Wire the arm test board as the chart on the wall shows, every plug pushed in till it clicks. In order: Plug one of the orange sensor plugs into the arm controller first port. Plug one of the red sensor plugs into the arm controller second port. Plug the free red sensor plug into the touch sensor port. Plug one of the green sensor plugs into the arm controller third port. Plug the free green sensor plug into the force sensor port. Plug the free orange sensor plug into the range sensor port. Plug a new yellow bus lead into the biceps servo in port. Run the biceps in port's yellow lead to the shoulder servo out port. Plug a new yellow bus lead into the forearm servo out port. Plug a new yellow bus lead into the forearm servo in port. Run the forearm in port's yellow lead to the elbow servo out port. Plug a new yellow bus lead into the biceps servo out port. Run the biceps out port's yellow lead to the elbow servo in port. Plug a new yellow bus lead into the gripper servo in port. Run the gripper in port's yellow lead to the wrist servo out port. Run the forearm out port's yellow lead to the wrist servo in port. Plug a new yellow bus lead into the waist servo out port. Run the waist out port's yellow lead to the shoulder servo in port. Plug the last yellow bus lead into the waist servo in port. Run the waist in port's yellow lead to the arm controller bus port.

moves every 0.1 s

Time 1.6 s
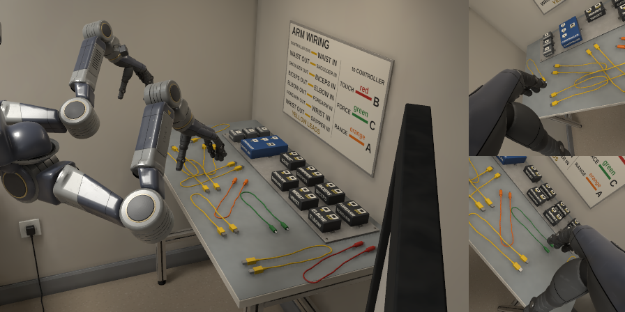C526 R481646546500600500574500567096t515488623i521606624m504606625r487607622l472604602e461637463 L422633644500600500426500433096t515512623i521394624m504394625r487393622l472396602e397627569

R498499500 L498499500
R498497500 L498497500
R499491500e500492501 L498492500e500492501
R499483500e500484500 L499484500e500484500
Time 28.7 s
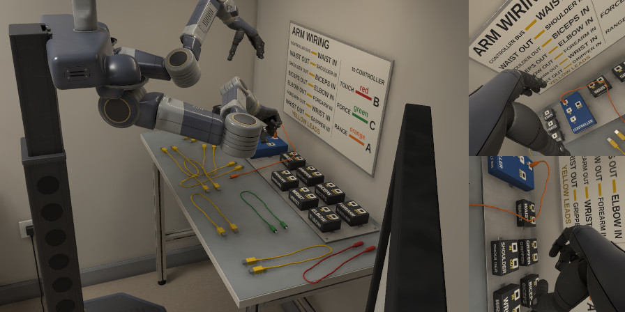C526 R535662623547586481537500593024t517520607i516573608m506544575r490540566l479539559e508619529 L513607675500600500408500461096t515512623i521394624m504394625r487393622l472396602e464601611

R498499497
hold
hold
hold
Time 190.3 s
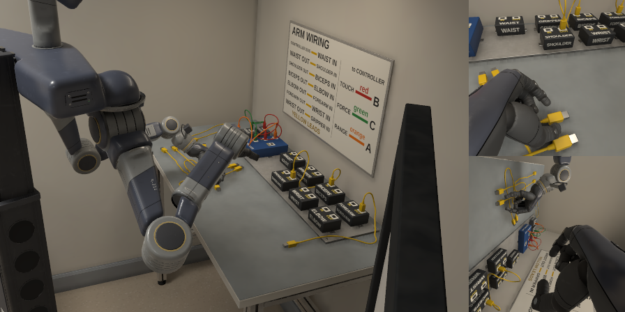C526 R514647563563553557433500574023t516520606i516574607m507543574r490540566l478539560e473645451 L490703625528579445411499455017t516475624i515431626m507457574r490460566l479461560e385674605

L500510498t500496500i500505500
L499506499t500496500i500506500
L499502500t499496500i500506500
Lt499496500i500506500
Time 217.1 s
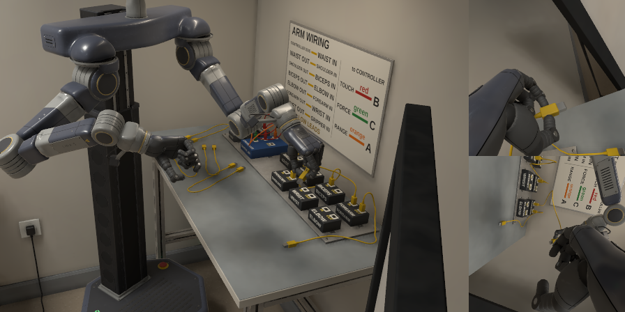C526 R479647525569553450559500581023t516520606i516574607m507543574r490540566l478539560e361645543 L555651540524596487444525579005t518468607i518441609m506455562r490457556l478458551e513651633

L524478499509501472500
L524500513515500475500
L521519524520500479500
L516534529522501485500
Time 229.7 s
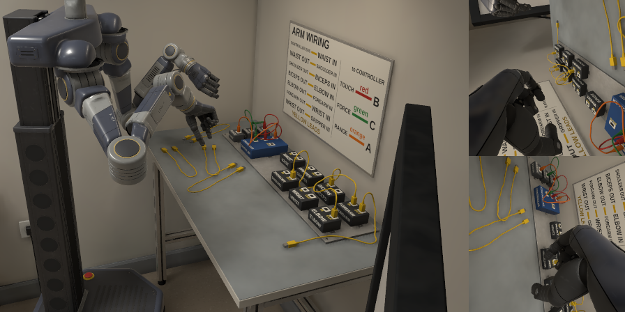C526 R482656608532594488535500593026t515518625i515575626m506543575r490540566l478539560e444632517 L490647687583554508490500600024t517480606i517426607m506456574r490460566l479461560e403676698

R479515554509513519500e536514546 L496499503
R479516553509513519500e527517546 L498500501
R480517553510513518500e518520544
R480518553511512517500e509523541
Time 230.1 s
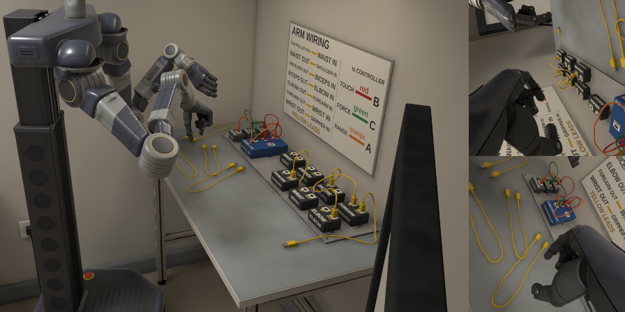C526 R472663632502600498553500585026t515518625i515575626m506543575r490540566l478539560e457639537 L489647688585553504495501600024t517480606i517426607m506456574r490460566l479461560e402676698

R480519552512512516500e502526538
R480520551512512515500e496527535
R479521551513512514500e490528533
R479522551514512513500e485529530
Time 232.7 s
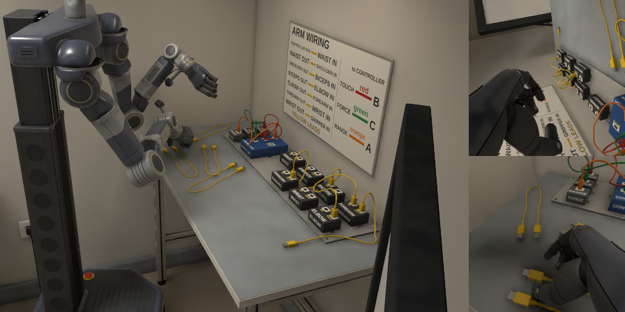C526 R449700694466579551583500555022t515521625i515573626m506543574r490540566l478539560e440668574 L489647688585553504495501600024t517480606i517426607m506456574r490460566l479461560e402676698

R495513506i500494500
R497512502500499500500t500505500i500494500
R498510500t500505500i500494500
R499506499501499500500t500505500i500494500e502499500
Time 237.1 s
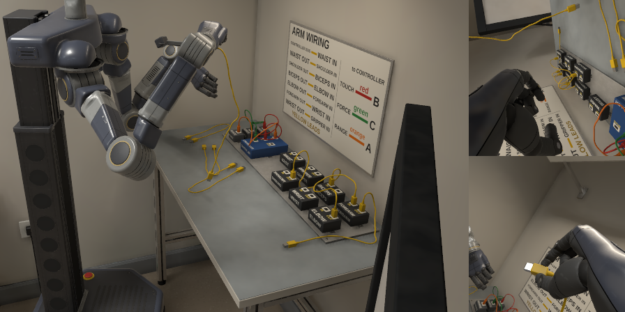C526 R485581604508564577516423562004t515533624i516559625m506545563r490543556l478542551e443631516 L489647688585553504495501600024t517480606i517426607m506456574r490460566l479461560e402676698

R501465495500498499500e512470498
R500471497500499499500
R500477499
R499487500
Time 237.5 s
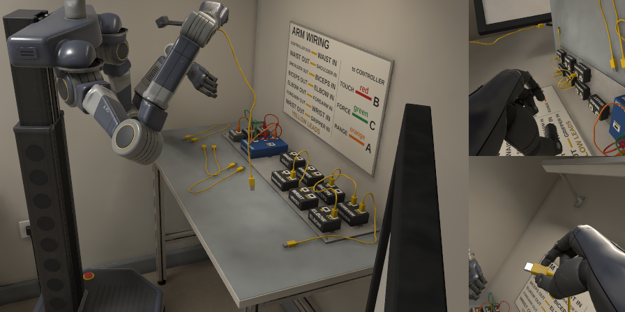C526 R485570603508564577514423562004t515533624i516559625m506545563r490543556l478542551e448620515 L489647688585553504495501600024t517480606i517426607m506456574r490460566l479461560e402676698

R499496500
hold
hold
hold
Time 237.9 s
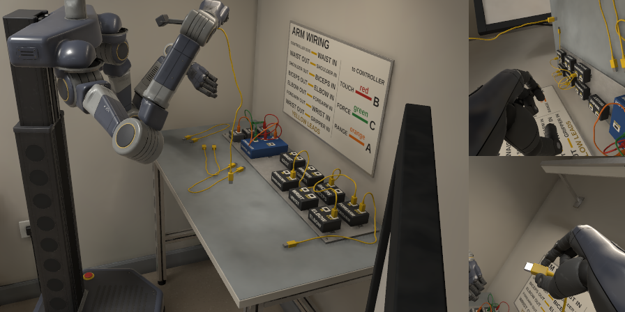C526 R486569603508564577514423562004t515533624i516559625m506545563r490543556l478542551e448619515 L489647688585553504495501600024t517480606i517426607m506456574r490460566l479461560e402676698

hold
R498500501
hold
R498500501
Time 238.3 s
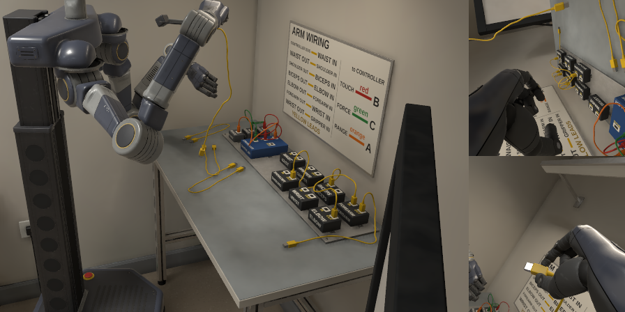C526 R485569603508564577514423562004t515533624i516559625m506545563r490543556l478542551e448619515 L489647688585553504495501600024t517480606i517426607m506456574r490460566l479461560e402676698

hold
hold
hold
hold
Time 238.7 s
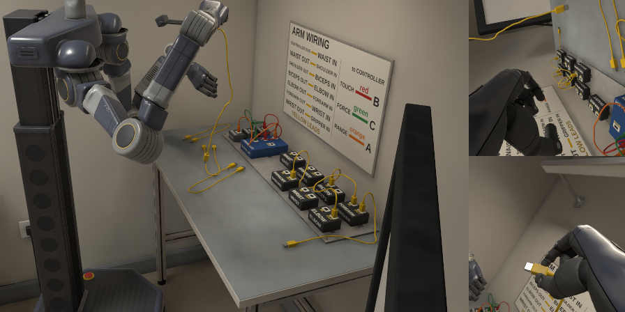C526 R485570603508564577514423562004t515533624i516559625m506545563r490543556l478542551e448619515 L489647688585553504495501600024t517480606i517426607m506456574r490460566l479461560e402676698

hold
hold
B500499501
B499496506
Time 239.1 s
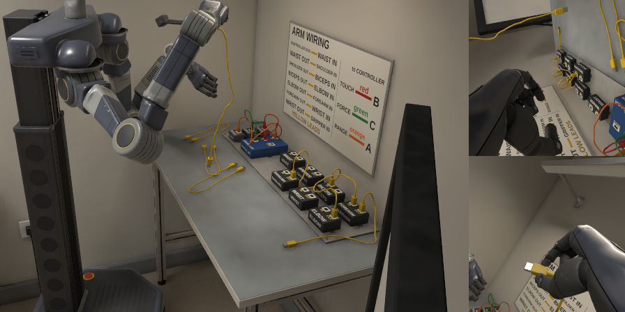C526 R485570603508564577514423562004t515533624i516559625m506545563r490543556l478542551e448619515 L489647688585553504495501600024t517480606i517426607m506456574r490460566l479461560e402676698

B498490515
B497483524
B497476533
B496470541
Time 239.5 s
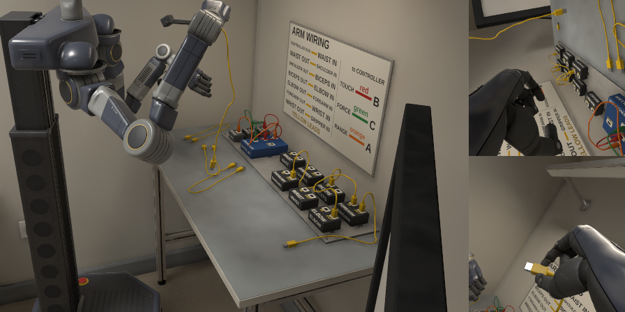C526 R486569605501564577508423564004t515533624i516559625m506545563r490543556l478542551e455619513 L482647689584553511486501599024t517480606i517426607m506456574r490460566l479461560e396676693

B495464549
B494459556
B495455563
B495452568
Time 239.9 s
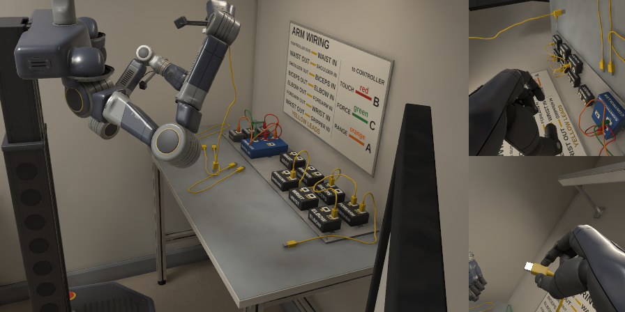C526 R486569605487564576497423564004t515533624i516559625m506545563r490543556l478542551e471619510 L467647687581553526469501595024t517480606i517426607m506456574r490460566l479461560e383676677

B494448572
B494445576
B494444578
B494443579
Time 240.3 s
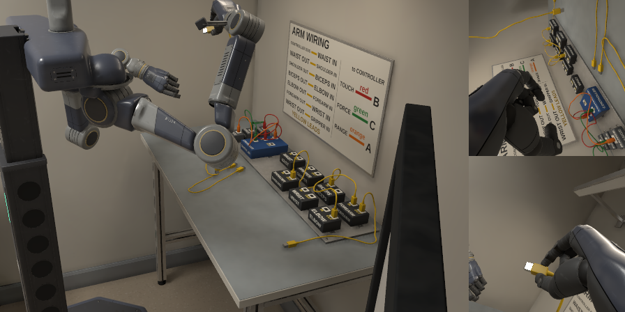C526 R487569606470564571482423561004t515533624i516559625m506545563r490543556l478542551e495619511 L450647682572553544447501585024t517480606i517426607m506456574r490460566l479461560e370676653

B494443580
B494443579
R499500500500500499500 B494445577
B494447574
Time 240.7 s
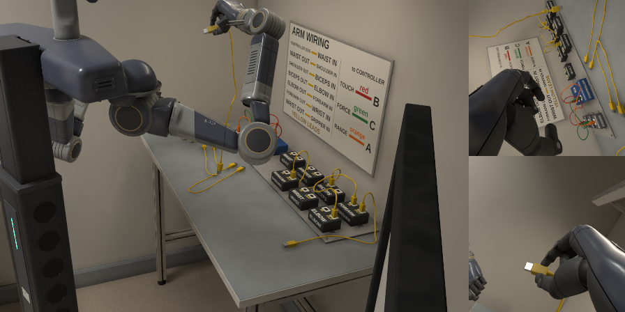C526 R488570608454564562467423555004t515533624i516559625m506545563r490543556l478542551e518619518 L433647673559553561428501570024t517480606i517426607m506456574r490460566l479461560e363676625

B494450569
B495454564
B495458559
B495463552
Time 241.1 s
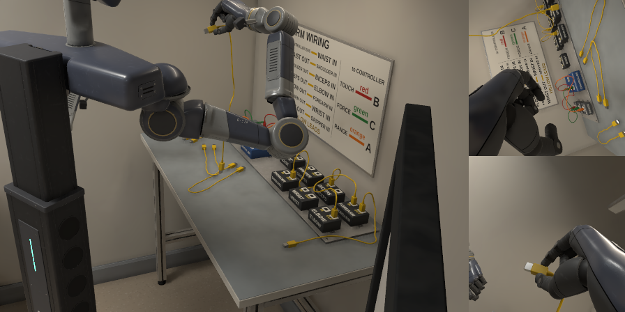C526 R489570610443564552457423548004t515533624i516559625m506545563r490543556l478542551e536619527 L422647662546553571416500555024t517480606i517426607m506456574r490460566l479461560e362676601

B495469544
B496474536
R497499500 B497480527
B498487518
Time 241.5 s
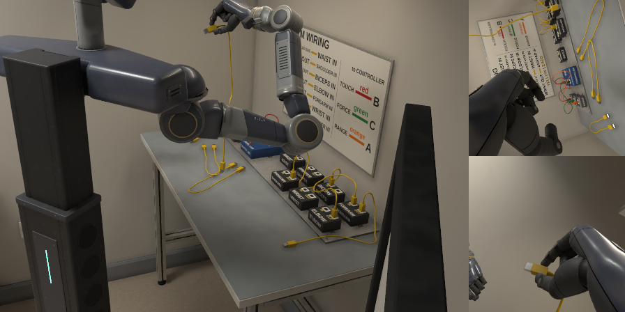C526 R489570610438564546453423543004t515533624i516559625m506545563r490543556l478542551e545619534 L417647656539553575411500546024t517480606i517426607m506456574r490460566l479461560e364676588

B499494509
hold
hold
hold
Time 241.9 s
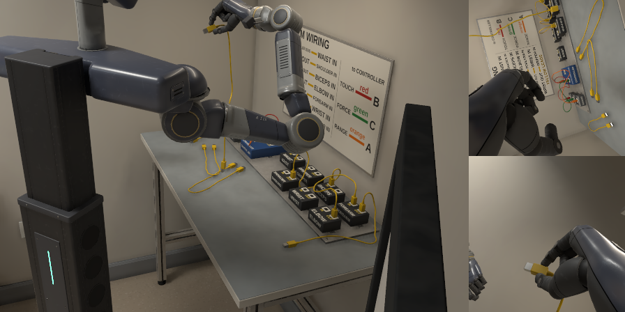C526 R488570611438564545452423543004t515533624i516559625m506545563r490543556l478542551e546619535 L416647656538553576411501545024t517480606i517426607m506456574r490460566l479461560e365676586

hold
hold
hold
hold
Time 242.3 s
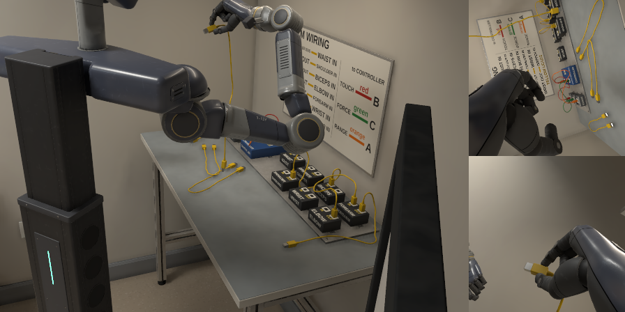C526 R488570611438564545452423543004t515533624i516559625m506545563r490543556l478542551e546619535 L417647656538553576411500545024t517480606i517426607m506456574r490460566l479461560e364676586

hold
hold
hold
hold
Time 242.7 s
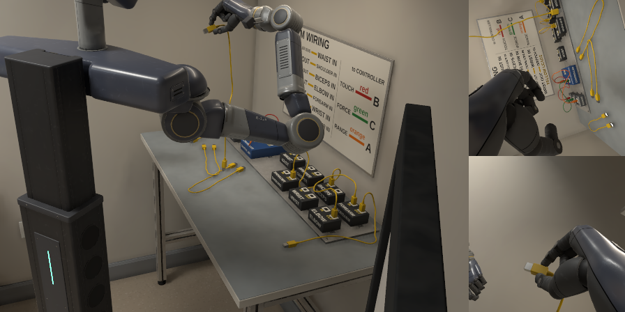C526 R488570611438564545452423543004t515533624i516559625m506545563r490543556l478542551e546619535 L416647656538553576411501545024t517480606i517426607m506456574r490460566l479461560e365676586

hold
hold
hold
R499508499500501499500
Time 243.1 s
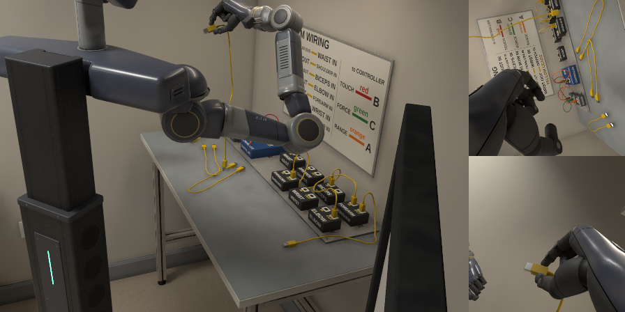C526 R488570611438564545452423543004t515533624i516559625m506545563r490543556l478542551e546619535 L416647656538553576411501545024t517480606i517426607m506456574r490460566l479461560e365676586

R500518498501502499500
R501527498502503499500
R502534498502504498500e494528484
R506542497502506498500e491534477
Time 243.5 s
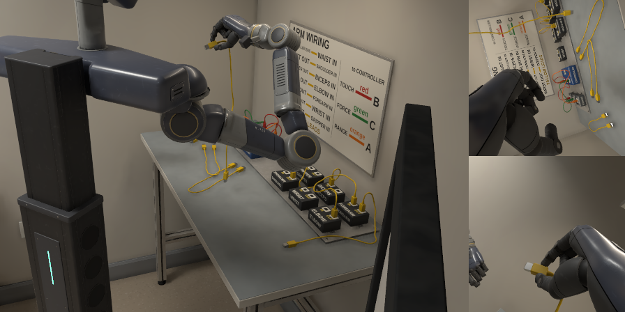C526 R489584611442564550453423544004t516533624i516559625m506545563r490543556l478542551e544629530 L416647656538553576411501545024t517480606i517426607m506456574r490460566l479461560e365676586

R510548495503508497500e485541474
R514551495502510494500e482540471
R518552495501511491500e481533470
R522549494497511487500
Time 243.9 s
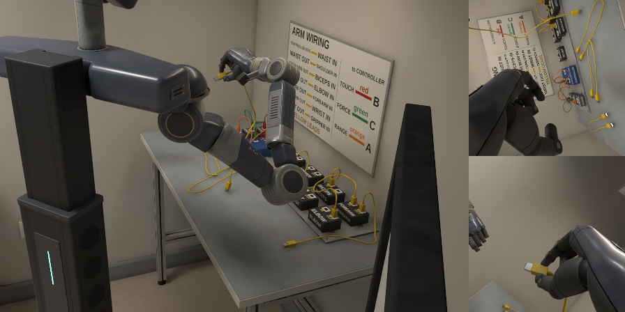C526 R497607609457568560453427549004t515533624i516559625m506545563r490543556l478542551e536646517 L416647656538553576411501545024t517480606i517426607m506456574r490460566l479461560e364676586

R525546495494512484500
R527544495494512482500
R530542495494512482500e492506476
R534541494496513483500e488507477
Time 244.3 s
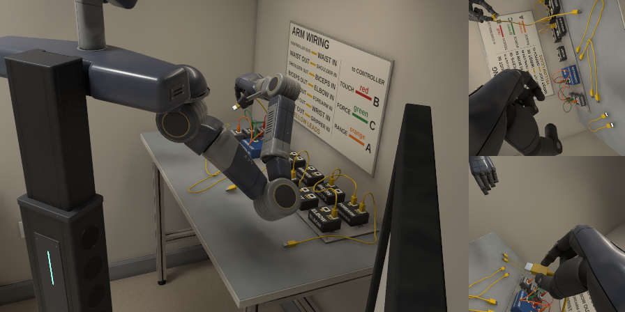C526 R512627607488581558447445565004t515533624i516559625m506545563r490543556l478542551e531651507 L416647656538553576411501545024t517480606i517426607m506456574r490460566l479461560e364676586

R536539494498513484500e484512479
R538537494498512484500
R540536495497511484500
R541535496497511484500
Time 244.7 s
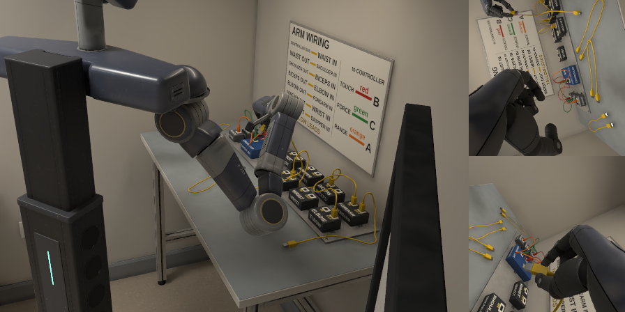C526 R530644605518582555448460576004t515533624i516559625m506545563r490543556l478542551e523657499 L416647656538553576411501545024t517480606i517426607m506456574r490460566l479461560e364676586

R542534496498511484500
R543533496498510484500e486508493
R543532497497509483500e490505495
R545532498496509483500e492505499
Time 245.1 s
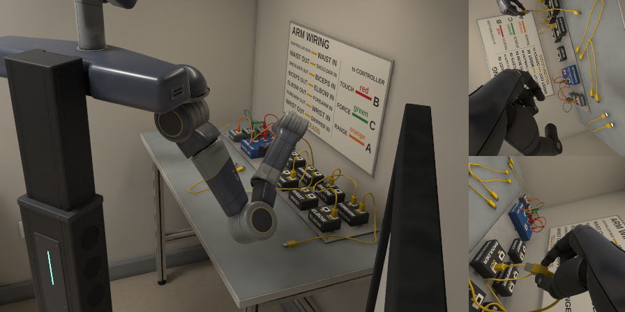C526 R551659603545576547452476585004t515533624i516559625m506545563r490543556l478542551e517661496 L416647656538553576411501545024t517480606i517426607m506456574r490460566l479461560e364676586

R545532499497509484500e493506502
R545532501497508485500e496504503
R545531502497506486500
R541529503497505487500
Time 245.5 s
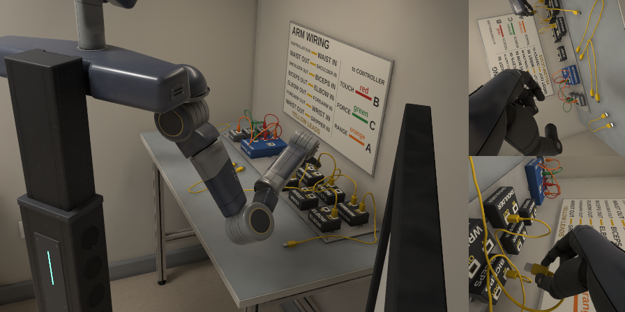C526 R573673603565566537458491590004t515533624i516559625m506545563r490543556l478542551e515663498 L416647656538553576411501545024t517480606i517426607m506456574r490460566l479461560e365676586

R536527504497505489500
R531524505498503493500
R526521506500502496500
R520517505500501497500
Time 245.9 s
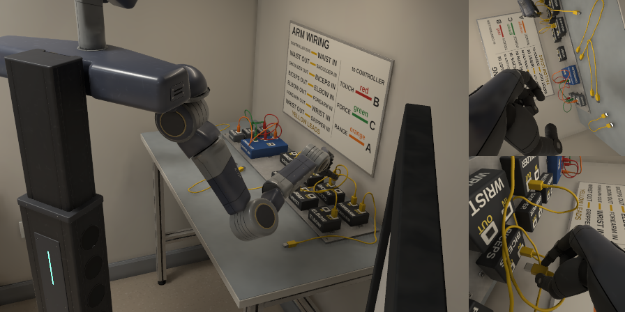C526 R586684605573561532462498592004t515534624i516559625m506545563r490543556l478542551e518662502 L417647656538553576411501545024t517480606i517426607m506456574r490460566l479461560e365676586

R515513505
R508506503
hold
hold
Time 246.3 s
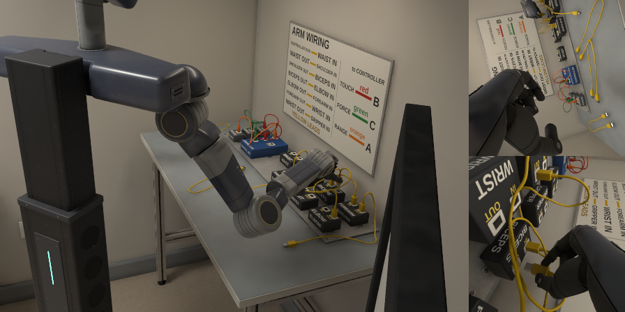C526 R589686606573560532461498592004t515534624i516559625m506545563r490543556l478542551e520661504 L417647656538553576411500545024t517480606i517426607m506456574r490460566l479461560e365676586

R499499499
hold
hold
R500503500499502500500
R501507501497503499500
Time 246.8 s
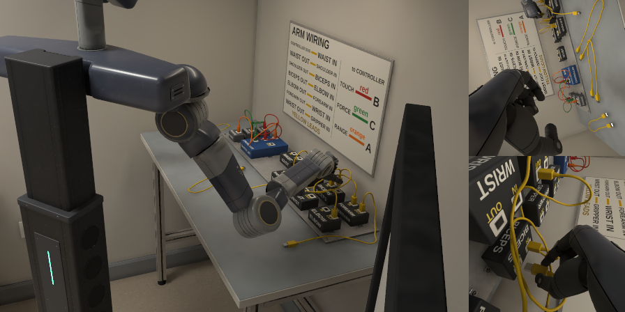C526 R590688606574560530463499593004t515534624i516559625m506545563r490543556l478542551e520661504 L417647656538553576411501545024t517480606i517426607m506456574r490460566l479461560e365676586

R501507501
R500506500
R499505499
R499504499
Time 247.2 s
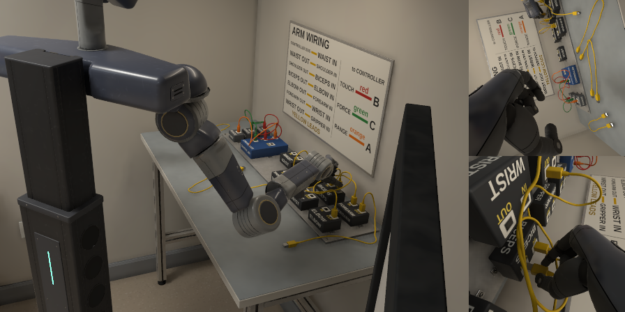C526 R590691606575560528464501593004t515534624i516559625m506545563r490543556l478542551e520662505 L417647656538553576411501545024t517480606i517426607m506456574r490460566l479461560e365676586

R499503499
R499503499
R499502499
hold
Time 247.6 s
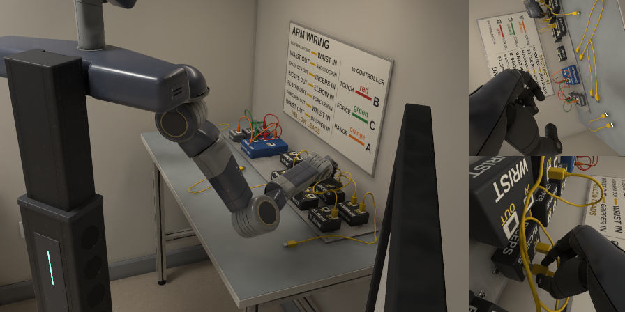C526 R590691606575560528464501593004t515534624i516559625m506545563r490543556l478542551e519662505 L416647656538553576411501545024t517480606i517426607m506456574r490460566l479461560e365676586

hold
R501499500496500508500
R502498500493500516500
R503497500492500519500
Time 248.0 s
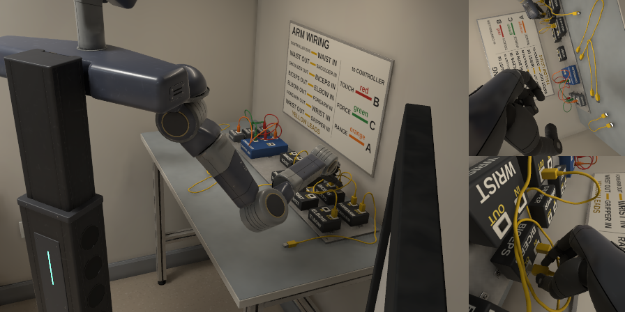C526 R590691606565572524464501593003t515534624i516559625m506545563r490543556l478542551e524659507 L416647656538553576411501545024t517480606i517426607m506456574r490460566l479461560e365676586

R502498500491500519500
R502498500491500519500
R502498500492500519500
R503498500492500519500
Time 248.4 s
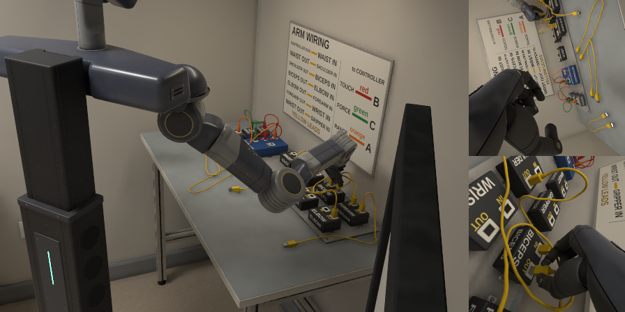C526 R591691606540590514463502593002t514535624i516558625m506545563r490543556l478542551e534648514 L416647656538553576411501545024t517480606i517426607m506456574r490460566l479461560e365676586

R503498501492500518500
R501500501495500511500
R499503500
R498505498
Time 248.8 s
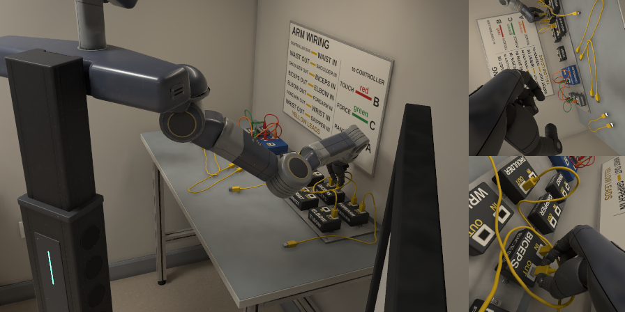C526 R591691607528596509463502593002t514535624i516559625m506545563r490543556l478542551e539642522 L417647656538553576411501545024t517480606i517426607m506456574r490460566l479461560e365676586

R499506498e500500499
hold
R500503499
hold
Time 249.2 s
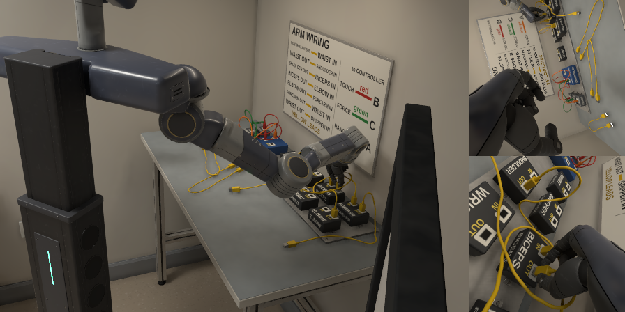C526 R591692607528596509463502593003t513534624i516559625m506545563r490543556l478542551e539642522 L416647656538553576411501545024t517480606i517426607m506456574r490460566l479461560e364676586

hold
R500503497503500501500t504525490i505474488m500500501r500500501
R500503497506500503500t506532485i507467483
R500504496507500503500
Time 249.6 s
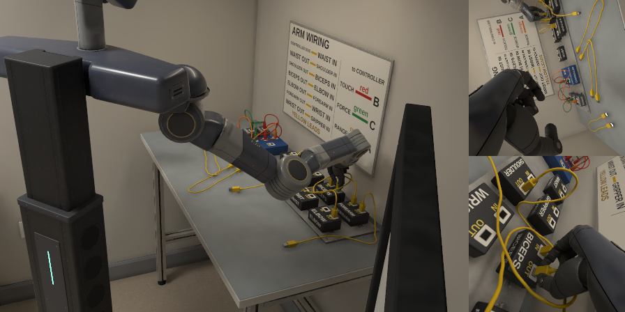C526 R591692606525596514463496593002t513535624i516559625m506545563r490542556l478542551e538643521 L416647656538553576411501545024t517480606i517426607m506456574r490460566l479461560e364676586

R500504497507501502500t506532485r500501500
R500505498504500502500m500500499
R500506498
R500508499500500500500t506532485i507466482
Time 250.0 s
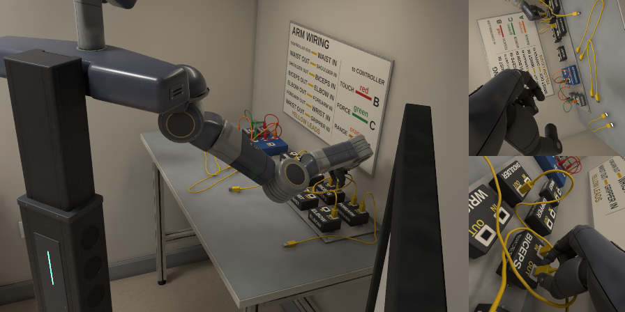C526 R591692606523595519463490592002t513536623i516559625m506545563r490543556l478542551e537645520 L416647656538553576411501545024t517480606i517426607m506456574r490460566l479461560e364676586

R500510499
R500512498
R500513498
R500514498
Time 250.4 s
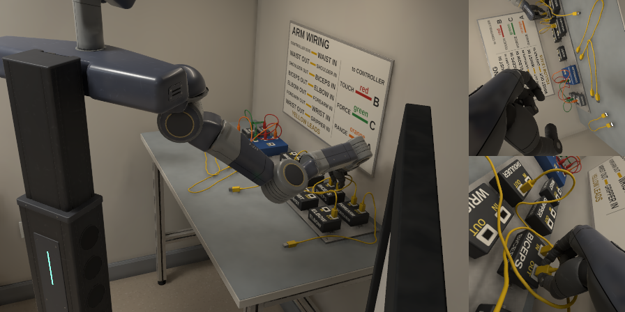C526 R591694606524595520463490593002t512536623i516560625m506545563r490543556l478542551e537645520 L416647656538553576411501545024t517480606i517426607m506456574r490460566l479461560e364676586

R500516498
R500513498
R501514498
R501514498
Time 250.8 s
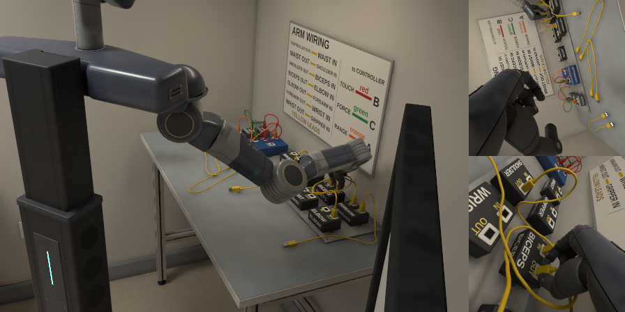C526 R591694606524595520463489592001t512536623i516560625m506545563r490543556l478542551e536646521 L416647655539553576411501545024t517480606i517426607m506456574r490460566l479461560e364676586

hold
hold
R500505499499500500500t506528488i506469485m500500501l500500501
R499498499t505513495i503485493m500501503r500499502l501499503
R499498499500500500500t503494500i500503499m500499508r500499505l501498507
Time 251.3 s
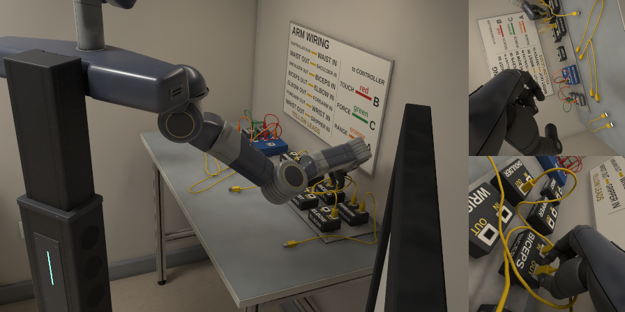C526 R591694606524595519464490593002t513535623i516560625m506545564r490543557l478541552e536646520 L416647656538553576411501545024t517480606i517426607m506456574r490460566l479461560e364676586

R499497499t502488501i499510500r500498505l500498504
R497490497t502487501i499512500r500499504
R495482495m500500503r500499504l500500502
R492477492t501497500i500503500m500500503e502496486
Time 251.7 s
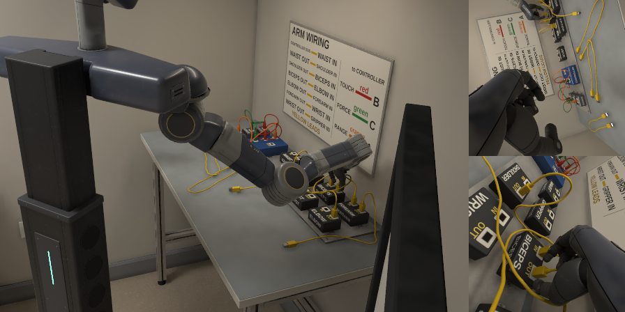C526 R590690605524595520464490593020t515523624i515571625m506544571r490541562l478539556e536646518 L417647656538553576411500545024t517480606i517426607m506456574r490460566l479461560e364676586

R488473488500501499500e500497480
R482470482500502497500t500501500m500500502r500500502l501500502e495502472
R475469476500504495500i500499500
R470469472499505492500m500500501r500499501
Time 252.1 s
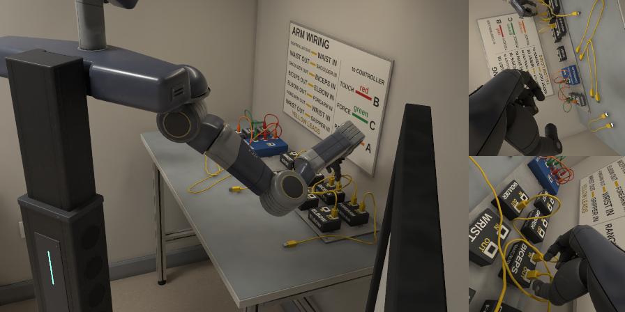C526 R583677597529594519467492594020t515523624i515571625m506544574r490541565l479539559e534647505 L417647656538553576411500545024t517480606i517426607m506456574r490460566l479461560e364676586

R467472470499506491500r500499501
R466477471499506491500
R467481474498506492500e480508474
R470485479498505493500e483505479
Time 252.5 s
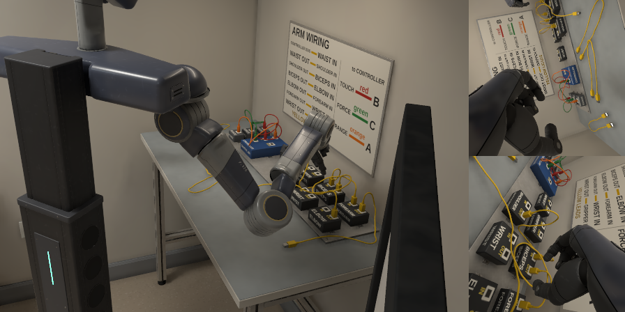C526 R569666585543589514475497597019t515523624i515571625m506544574r490540566l479539559e524652491 L416647656538553576411500545024t517480606i517426607m506456574r490460566l479461560e364676586

R474489483499504494500e485506485
R484495490
R494498497
hold
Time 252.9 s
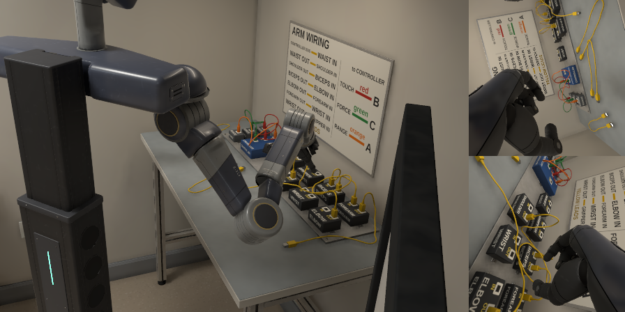C526 R562663580549587511478500598019t515523624i515571625m506544574r490540566l479539559e520654487 L416647656538553576411501545024t517480606i517426607m506456574r490460566l479461560e364676586

hold
hold
Rt499496501i499505501
Rt499486502i499516502
